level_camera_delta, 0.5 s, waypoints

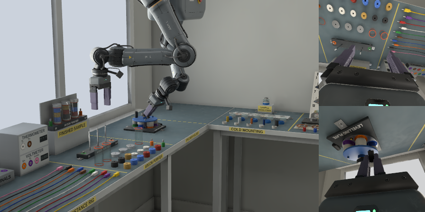R -64 559 2660, -51 77 38, -60 0 -80, 16. L -252 416 2158, 0 100 0, -42 0 -91, 94. Base. Camera 662, 0 19 98, 100 1 0

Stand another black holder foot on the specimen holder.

R494496520515431540494 L500500500 B500500500
